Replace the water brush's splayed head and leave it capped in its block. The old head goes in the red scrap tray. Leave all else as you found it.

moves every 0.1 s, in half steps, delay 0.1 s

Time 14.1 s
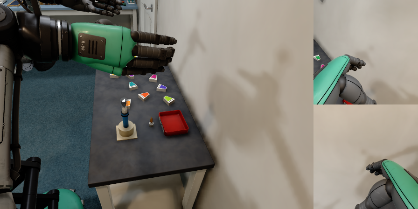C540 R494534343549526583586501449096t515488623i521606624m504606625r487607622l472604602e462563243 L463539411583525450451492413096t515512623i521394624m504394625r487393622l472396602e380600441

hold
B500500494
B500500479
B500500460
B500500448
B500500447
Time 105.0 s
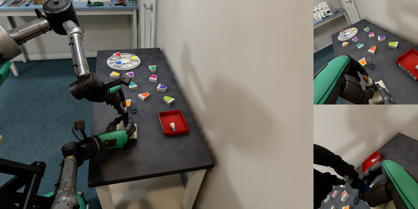C540 R475630382516514598598504483016t515530624i524560626m505562626r490543555l478542551e459588269 L474618384532595505504504400017t515476624i515431626m506457574r490460566l479461560e420553427

hold
hold
L500502500500498500500
L502502501
L502502501
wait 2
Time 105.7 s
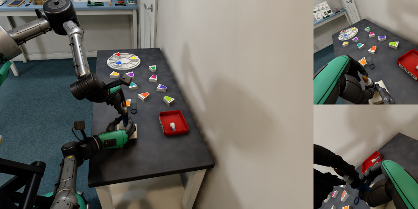C540 R475630382516514598598504483016t515530624i524560626m505562626r490543555l478542551e459588269 L474619384531595505505504400017t515476624i515431626m506457574r490460566l479461560e421553427

hold
L500498500502500501500t500495500i500506500
L500496500502498504500
Lt500495500i500506500
Lt500496500i500506500
Lt500496500i501506500
L500500500t500501500i501506500
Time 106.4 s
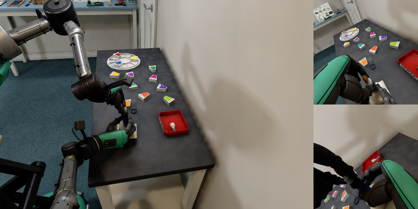C540 R475630382516514598598504483016t515530624i524560626m505562626r490543555l478542551e459588269 L474618384530595506506505400008t515471624i515438626m506457574r490460566l479461560e421553426

Lt500496499i500505498
L500500500500504500500t501489497i501510496m500500498r500500498l500500498
L500500500502526501500t502482495i503515494m500500497r500500497l500500497
L501500503502552501500t502482494i503516494m500500497r500500497l501500497e462488535
L501500506502584501500i503517494m500500497r500500497l501500497
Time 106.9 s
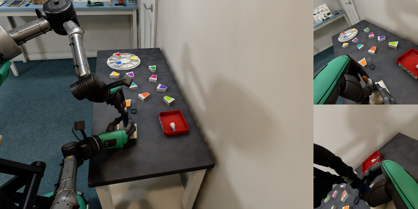C540 R475630382516514598598505483016t515530624i524560626m505562626r490543555l478542551e459588268 L474618384530595505499505400005t515469624i516441625m506456572r490460564l479461558e420553427

L503500507501608503500m500500497r500500497e393500582
L503500507502620504500m500500497r500500497l500500498
L502500504503622502500m500500497r500500497l500500498e364536576
L503498502502612501500
L503500502502600501500m500500497r500499497l500499498
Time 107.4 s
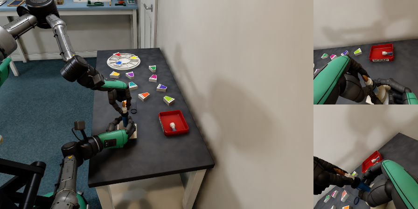C540 R475630382517514598598505483016t515530624i524560626m505562626r490543555l478542551e459588268 L474618384520596482420506440004t516468624i517441626m506456568r491461560l479461554e394556445

L504502500501592503500
L504502500501584503500t502484495m500500497l500499498
L504500500499578502500m500499498r499499499l500499499
L504500500499574502500
Re501500498 L506500499501576503500e528516496
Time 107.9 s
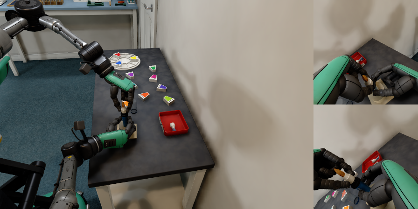C540 R475630382516514598598504483016t515530624i524560626m505562626r490543555l478542551e459588269 L474618384500597476401504516005t515468624i517441626m506456564r490459557l479460552e382561450

L504500498501578503500m500500499r500498499l500499499e539530494
L502500497501582503500
L502500497501598503500
L501500494502614501500
L502500492501622503500
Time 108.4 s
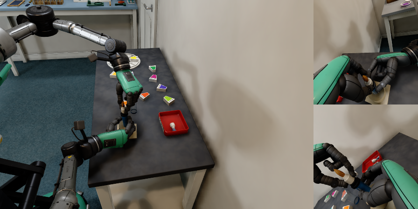C540 R475630382516514598598504483016t514530624i524560626m505562626r490543555l478542551e459588269 L475618384482597483437502577005t515468624i517441626m506455562r490457556l478458551e394565447

L500500493502622504500
L499500494502604504500
L498500496502578501500
L498500499502544501500
L497498501502518501500
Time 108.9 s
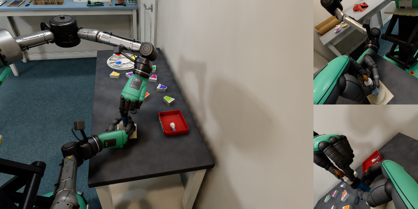C540 R475630382516514598598505483016t515530624i524560625m505562626r490543555l478542551e459588269 L475619383475597506525501597005t517468624i517441626m506455562r490457556l478458551e419568431

Le502490497
hold
hold
L500500500502518501500
L498500499502538501500t502476491i503524489
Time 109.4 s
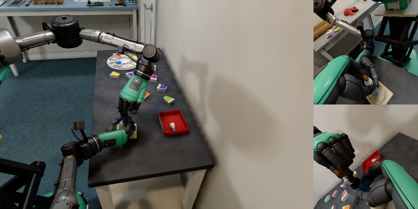C540 R475630382516514598598504483016t514530624i524560625m505562626r490543555l478542551e459588269 L474618383475597508533501594005t517468624i517441626m506455562r490457556l478458551e420567429

L499500497502548501500t502475490i504525488
L498498499502546501500t502474490i504526488
L498498499502530501500t500473490
L499498502
hold
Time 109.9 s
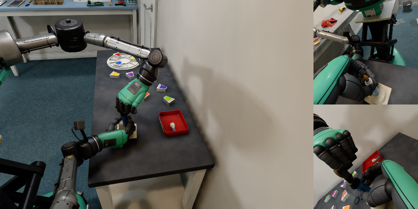C540 R475630382516514598598504483016t514530625i524560625m505562626r490543555l478542551e459588269 L474619383479596517562500578004t519468624i516442625m506455562r490457556l478458551e427568422

hold
L498498499500520500500t498474489
L498498499502540501500e516488474
Rt504528489 L499498497502550501500
L498498499503546499500e518476471
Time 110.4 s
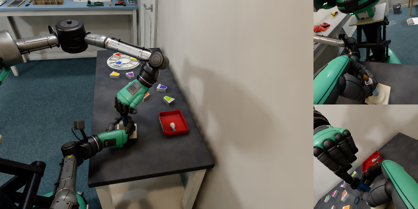C540 R475630382516514598598504483016t514530625i524560625m505562626r490543555l478542551e459588269 L474619383481596520573500569004t519468624i516442625m506455562r490457556l478458551e428567420

L498498499502530501500
Lt496475490i505527488
hold
R501502498500498500500i497484494m500493498 L499498502
hold
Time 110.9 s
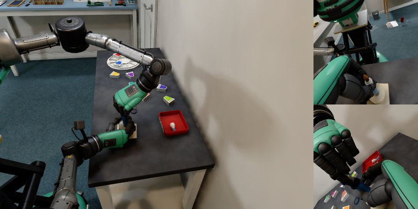C540 R475630382517514598598504483016t515529625i524559625m505561625r490543555l478542551e459588269 L474619383485596524586500551004t520468624i516442626m506455562r490457556l478458551e431564416

hold
L500498500501498498500t496480493i504521491
Lt498493498i501507498
L499498502500498500500t500501500i499500500
Lt500501500i499499500
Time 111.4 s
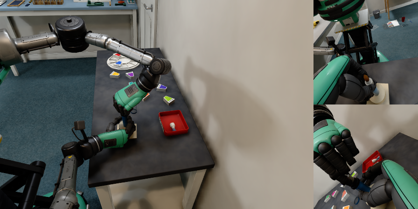C540 R475630383516513598598504483016t515529625i524559625m506561625r490543555l478542551e459588269 L474619383485596524585500552006t520469625i516441626m506455562r490457556l478458551e431564416

Lt500501500i500498500
L501500498500498500500t500501499i500498499
L503500499501484498500t499504499i499494499m500500502r500501501l500501501
L502500501499464497500t497510500i499489500r500503503
L502500504498436499500t497508500i500490500m500500505r500502506l501502505e473500540
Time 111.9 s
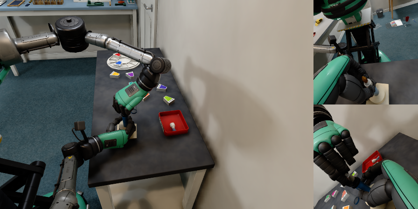C540 R475630382516513598599504483016t515530624i524560626m506562626r490543555l478542551e459588269 L474618383484596523581499559013t519473624i515436625m506455563r490458557l478459551e430564417

L502500504497416498500t497504500i500494500m500503506l501501504
L502500504497422498500t498500500m500501508r500500503
L502498504498442499500m500500506r500500502l501501503
R498500499t502527490m500491497 L502498501498468499500m500499504r500500502
Lr500500502l500501502
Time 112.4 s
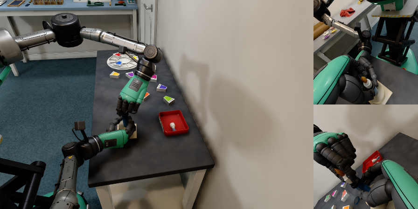C540 R475630382516514598599504483016t515530624i524561626m506562626r490543555l478542551e459588268 L474618383475596509535500594022t516479624i515427625m506457573r490460563l479461557e422565428

L500500500r500500502l500500502
Lr500500502
hold
hold
L501500498502498501500t500495500i500504500
L502502497
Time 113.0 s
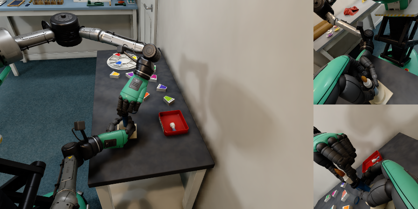C540 R475630382516514598599504483016t515530624i524560626m506562626r490543555l478542551e459588268 L474618383475597508533500595022t515479624i515427625m506457574r490460566l479461559e420565429

L502502497502498501500t500495500i500505500
Lt500496500i500505500e502492497
Lt499496500i500505500
Lt499496500i500505500
Lt499496500i500505500
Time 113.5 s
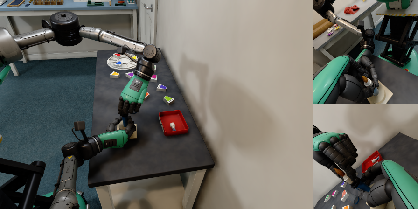C540 R475630382516514598599504483016t515530624i524560626m506562626r490543555l478542551e459588268 L475619383475596509531499595011t515472625i515435625m506457574r490460566l479461559e421564429

Lt500501500i500505500
Li500505500
Li501505500
Lt501493499i501505499
L500500500500502500500t501483495i502513495m500500498r500500498l500499498
